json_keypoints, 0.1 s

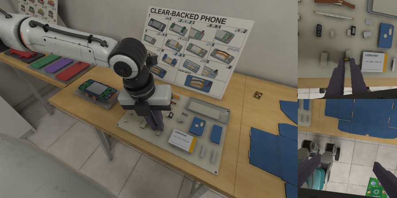R 279 -305 1199, 0 0 -100, 0 -100 0, 128. L 386 135 891, 16 -21 -96, 24 -94 25, 13. Base. Head 28 46. Camera 141 38 1286, 61 33 -72, 47 -88 0
{"right": {"points": [279.2, -304.4, 1319.1, 279.2, -230.5, 1199.0, 279.2, -378.5, 1199.1]}, "left": {"points": [366.7, 160.8, 1006.5, 389.6, 119.6, 894.9, 381.7, 150.9, 886.7]}, "base": [0.0, 0.0, 0.000], "head": [0.489, 0.801]}

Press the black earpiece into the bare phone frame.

{"right": {"points": [279.1, -304.3, 1319.2, 279.2, -230.4, 1199.2, 279.2, -378.4, 1199.2]}, "left": {"points": [355.6, 145.0, 1000.6, 385.7, 115.1, 887.3, 381.3, 145.1, 882.3]}, "base": [0.1, 0.0, 0.000]}
